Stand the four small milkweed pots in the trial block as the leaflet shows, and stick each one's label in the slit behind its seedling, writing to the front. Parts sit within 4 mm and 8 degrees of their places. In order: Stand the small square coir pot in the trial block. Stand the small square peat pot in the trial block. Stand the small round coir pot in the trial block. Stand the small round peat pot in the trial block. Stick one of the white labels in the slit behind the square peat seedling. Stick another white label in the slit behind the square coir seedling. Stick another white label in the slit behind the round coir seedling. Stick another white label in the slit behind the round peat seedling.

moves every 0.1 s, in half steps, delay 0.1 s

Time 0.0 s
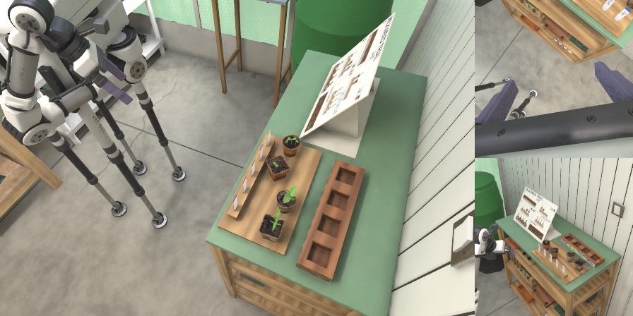C555 R424623395546588504538484409110e347646389

hold
R500494500
R500482500e500482500
R500466500e500466500
R500452500e500452500
R500446500e503448499
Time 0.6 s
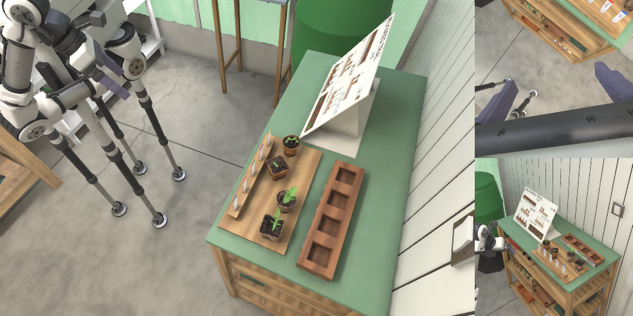C555 R424616395546588504538484409110e347640389

R500452500e500454500
R500458500e500458500
R500464500e497462501
R500472500e498472499
Re498490499
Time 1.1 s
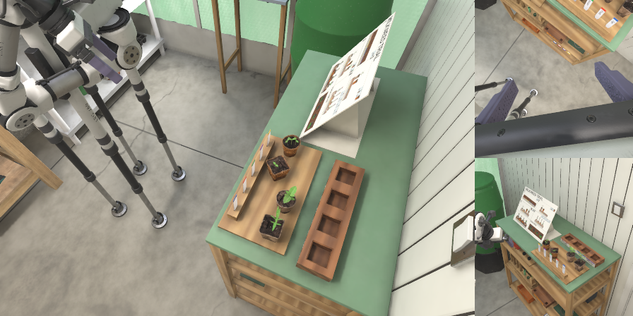C555 R424605395546588504538484409110e347629389

hold
hold
hold
hold
B501499500
B506493497
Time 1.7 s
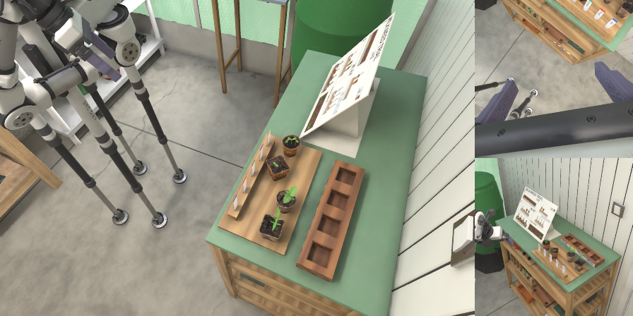C555 R424605395546588504538484409110e347629388

B513484493
R502502496 B521475490
B527468488
B531464486
B530465486
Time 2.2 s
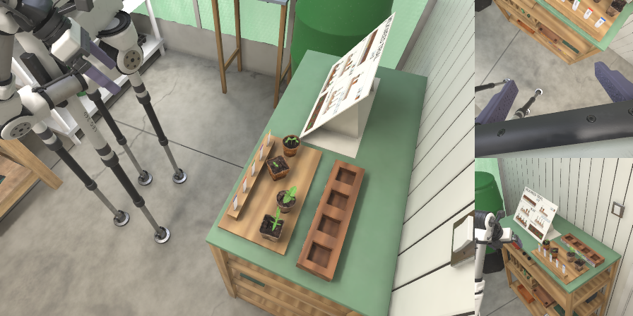C555 R428605379547588502535484408110e351629373

B527469487
B521476490
B513484494
hold
hold
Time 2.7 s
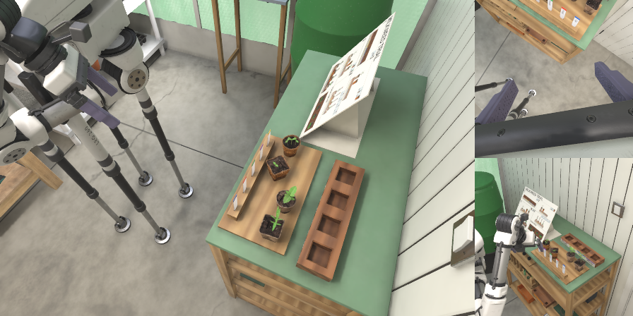C555 R432605360546589501532485406110e354629359

hold
hold
hold
hold
hold
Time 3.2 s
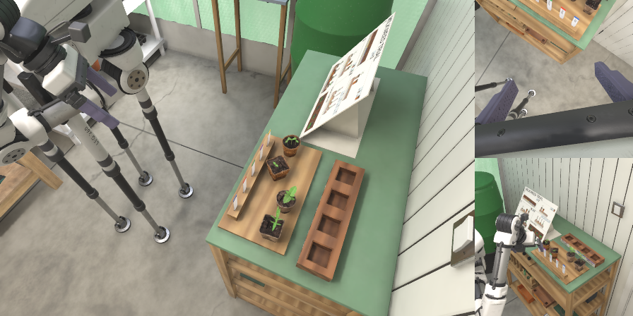C555 R432605361547589501532484407110e354629360

R519514498504504495468e493506505
R538532494511508492500e492524503
R558548490514512485500e495536502
R572558488514514480500e498548499
R584568487514516476500
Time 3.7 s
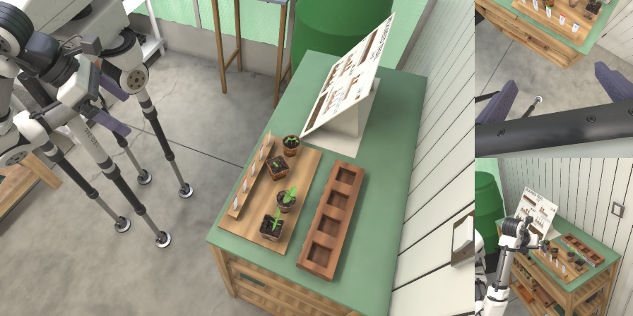C555 R441612359553585504525489404098e353635360

R585570485514518476500e495554506
R561548489509514482500e490530511
hold
hold
R498500499500500500500
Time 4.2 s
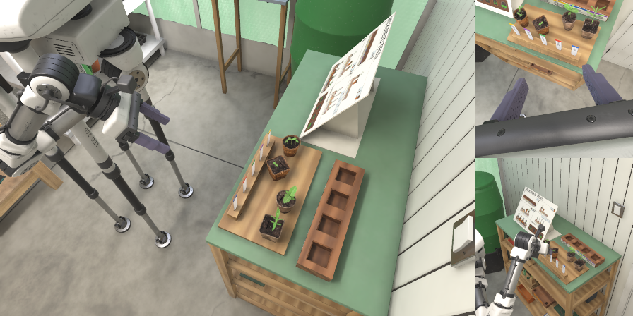C555 R455624357565576504513494401078e353643361

hold
hold
R515508505500488504500e505484494
R531518510501476507500e512470488
R546530515501466512500e536474471
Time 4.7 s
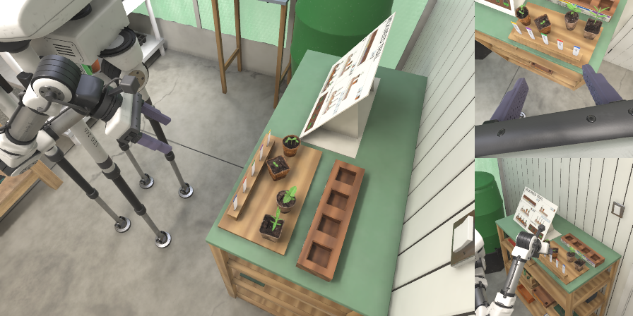C555 R458626358562578509521495402078e354640360

R556536518499458515500e562482454
R566542521497450516500
R569544522495448515500
R570544521493446514500
R570544521493446514500
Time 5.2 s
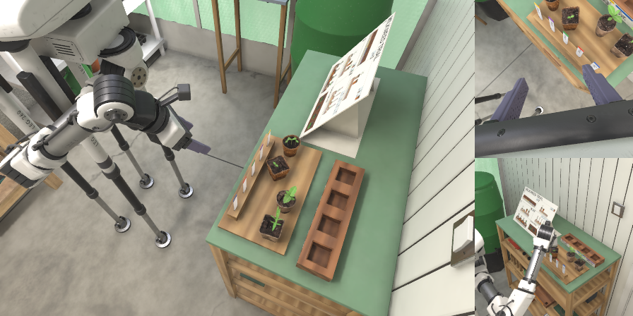C555 R474637363541586530561498421078e375637347

R569546518492446512500
R569546518490446511500
R570544516487444509500e591464482
R572544517486444506500e592454489
R571544514484446506500e597472493
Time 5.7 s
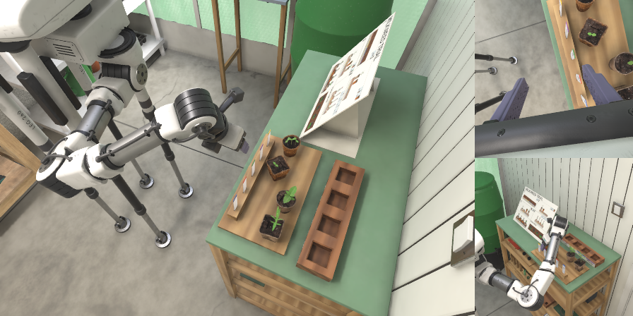C555 R493649367515592536592500461078e402632340

R573544515485446504500e596466500
R574544513484446501500e595468506
R572542512483446498500e595482510
R570542512483448498500
R566542510486452498500e581488517
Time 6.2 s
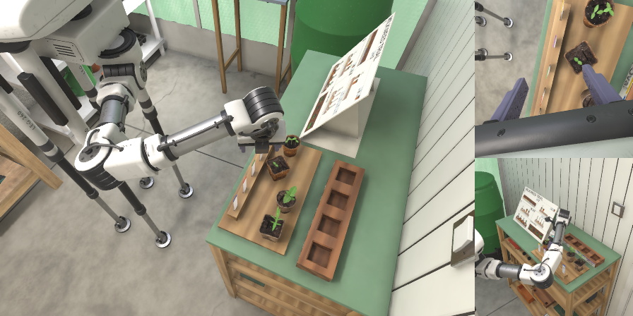C555 R513661371496597524599500514078e427627342

R558540508488458497500e565478518
R548538507488464497500e550488515
R531538504493476497500e531504509
R519540502497488496500
R509526500
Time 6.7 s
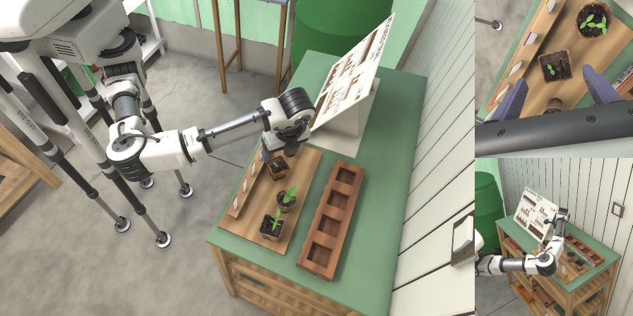C555 R523671372493598517593500536078e439626345

hold
hold
R498500499500500500500
R498504499
R497520501
R497540501
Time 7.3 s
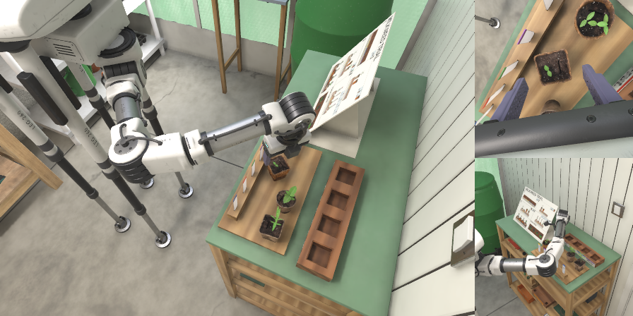C555 R523673372494598516593500536078e439628345

R496556503
R496558503
R497550505e495520497
R498536504
R499518502
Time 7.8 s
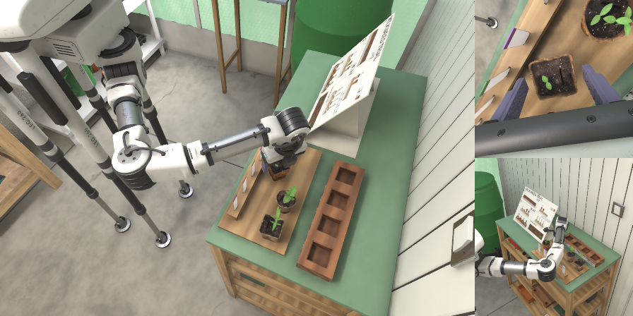C555 R522686373494598516593500537078e438634344

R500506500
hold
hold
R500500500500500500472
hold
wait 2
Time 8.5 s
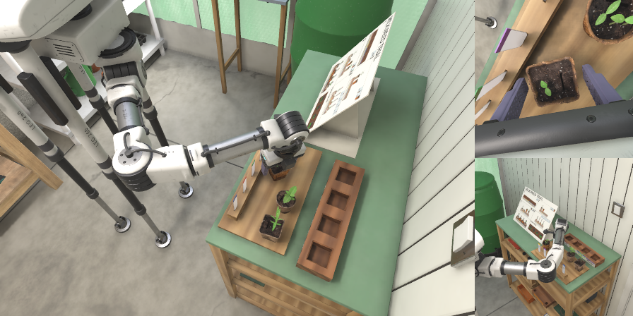C555 R522687373494598516593500536057e438634344

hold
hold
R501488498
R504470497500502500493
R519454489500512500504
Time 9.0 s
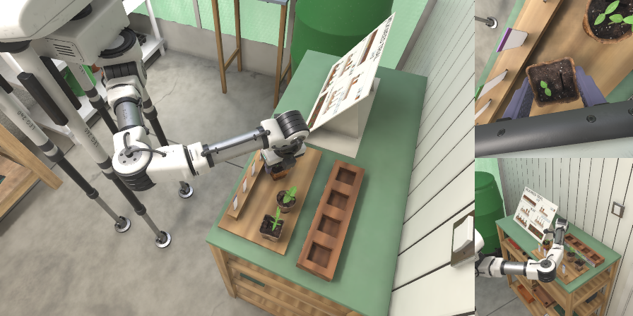C555 R522685372494598516593500536056e438633344

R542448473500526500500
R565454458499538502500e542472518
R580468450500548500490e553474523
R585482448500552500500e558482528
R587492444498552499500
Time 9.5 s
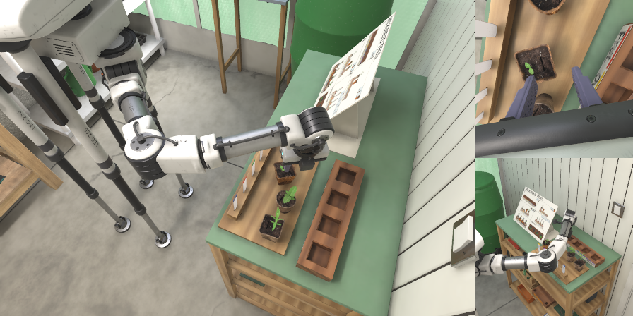C555 R538674362499598518600501502050e449627349

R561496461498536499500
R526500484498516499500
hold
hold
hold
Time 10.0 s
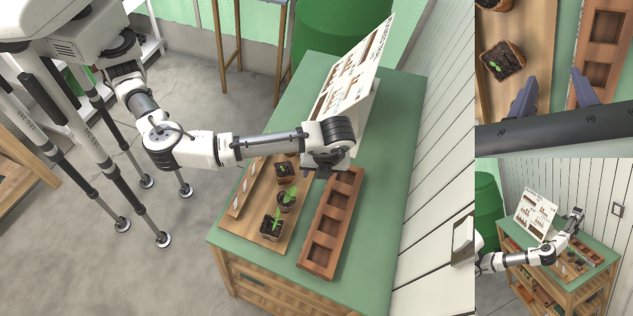C555 R546674357502598517599500486047e455627352

R482494509493492501531
R461486521486484502500
R442478532479478501500
R435478538476474499500e447464481
R435484538476472499500e450462485
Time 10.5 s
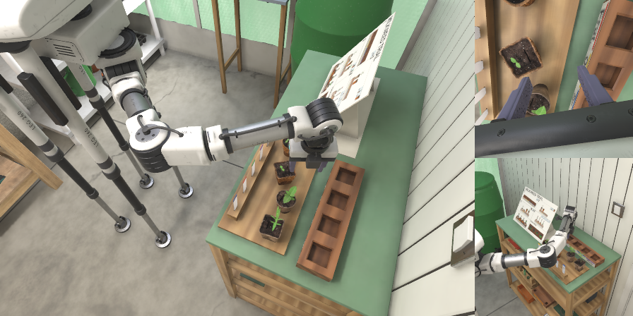C555 R536670363500600504600500500078e447622349

R442490532479474499500
R460506523485482499500
R475520515491490500500
R490520506
hold
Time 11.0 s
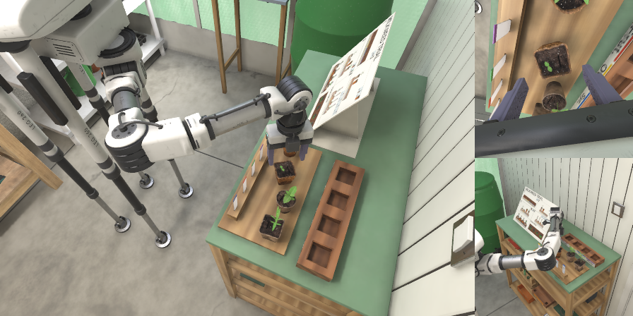C555 R526672368501600491599500514078e440619347

hold
R499500502
R499504502
R500520500
R502540496
R502554496e502524496
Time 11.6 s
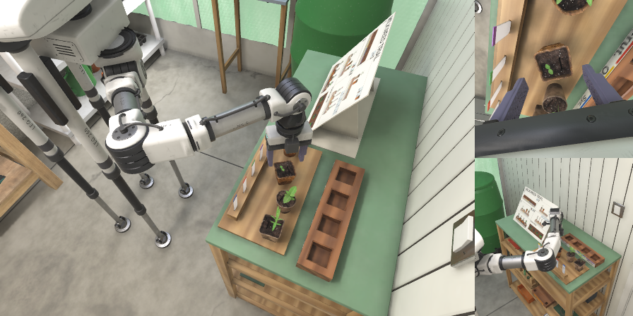C555 R526675368501600492599500514078e440621346

R502558496e502524496
R501548498e497518496
R501536498e499518497
R500520500e496508498
R500506500e498502499
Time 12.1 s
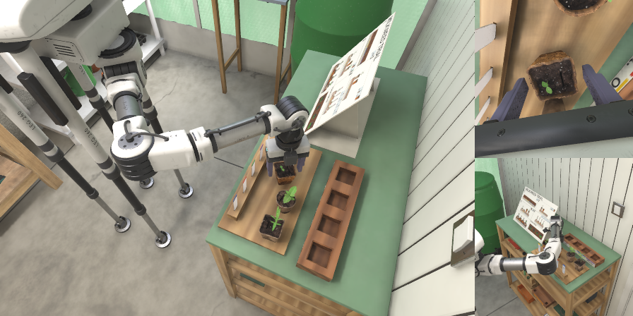C555 R527687367501600492599500514078e440626346

hold
hold
R500502500500500500470
hold
R500500500
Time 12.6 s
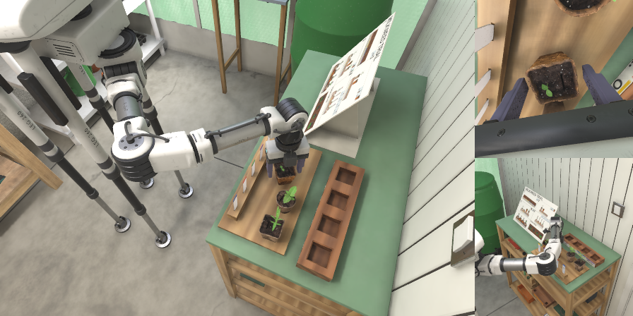C555 R527687367501600492599500514078e440626346

hold
hold
hold
R500496500
R504478497500500500492
R512460493500504500500
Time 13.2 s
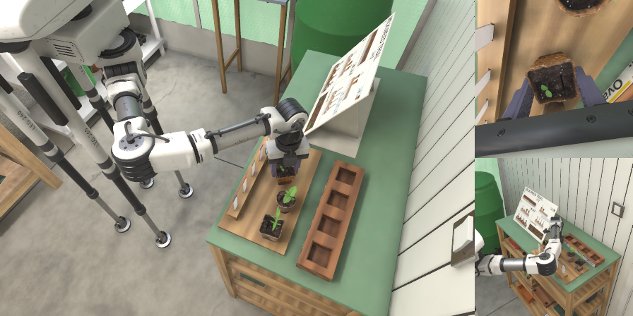C555 R527685367501600492599500514056e440625346

R535450479500516500500
R559450464500530500500
R582460451500540500500e570484534
R594474443500546500500e585488545
R597486442497546501500e593496556
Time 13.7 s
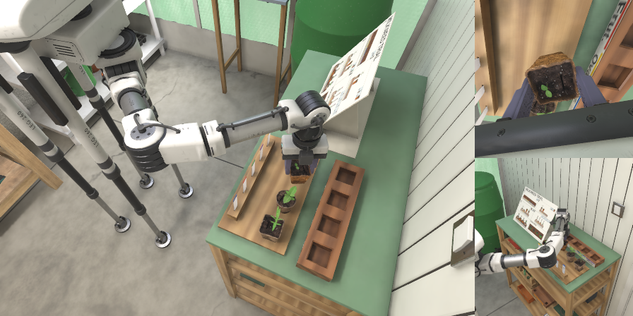C555 R543674357498600493599501487056e454621353

R595492446498544499500e596504564
R583502451498540499500
R568508460498532499500
R544522473496522498500
R523528484496512498500
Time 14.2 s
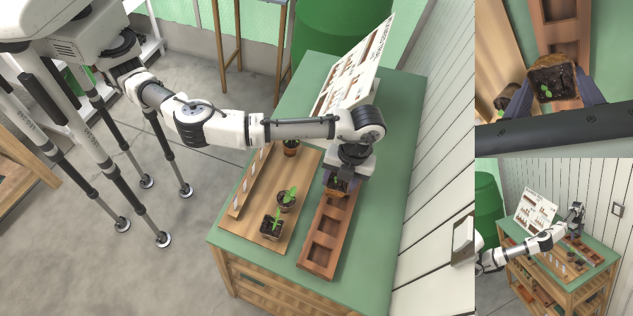C555 R562675346496600493590500456056e476625369

R509522491
R504508497
hold
hold
hold
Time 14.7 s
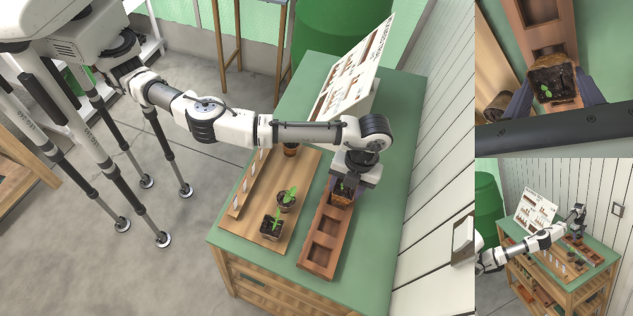C555 R563677345497600492589499455056e477626370

R499504502
R501508503
R501510503500502500500
R501510503
R499510502
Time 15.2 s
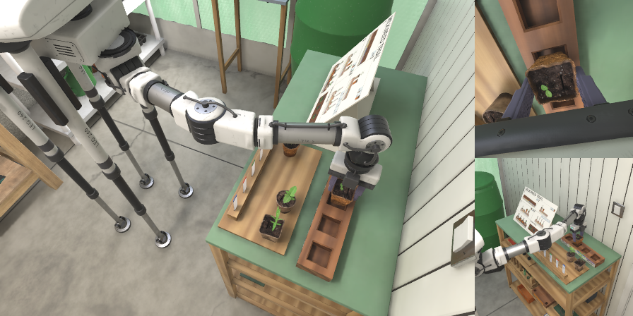C555 R563679346496600492589500454056e477627370

R500510500
R500508500
R500508500
R500510500
R500510500
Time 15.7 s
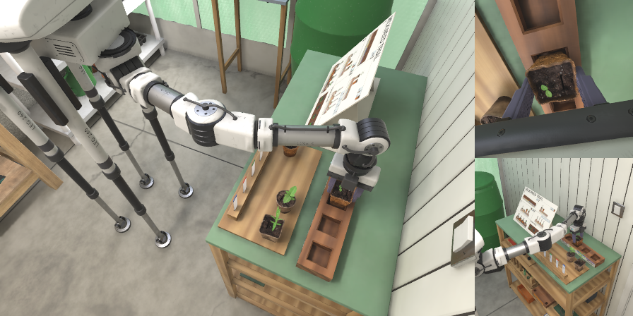C555 R563682346496600492589499454056e477629370

R500510500
R500510500
R500510500
R500510500
R500510500
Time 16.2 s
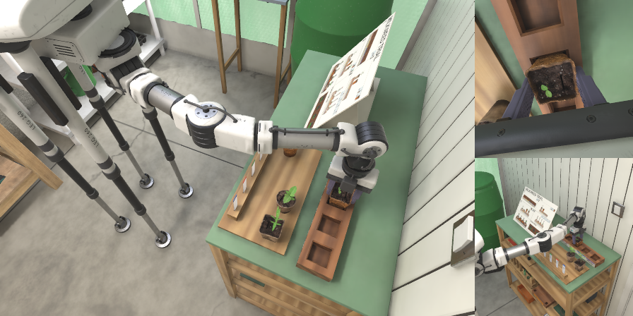C555 R563685346496600492589499454056e477630369

R500508500
R500504500
hold
hold
R500502500500500500512
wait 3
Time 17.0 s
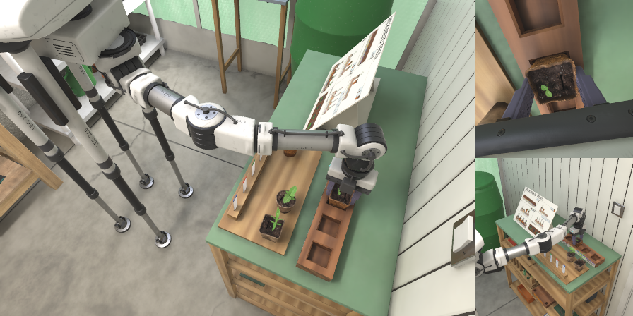C555 R563686346496600492589500454060e477631369

hold
hold
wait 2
R499468502
R499436502500498500500e499462506
R493418497503486499500
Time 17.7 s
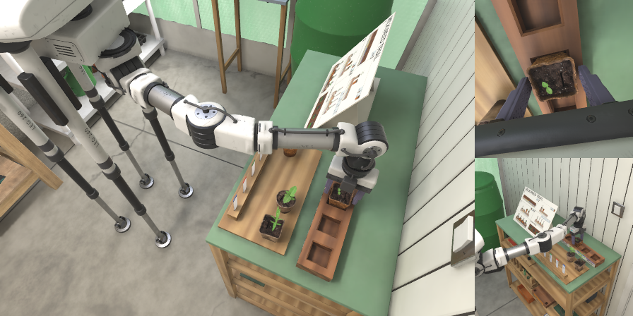C555 R563680346497600492589499454068e477627370

R481422489507474499500
R468444480511460496500
R459468476513450495500
R454484471514446498500
R454492471516444499500e462498468
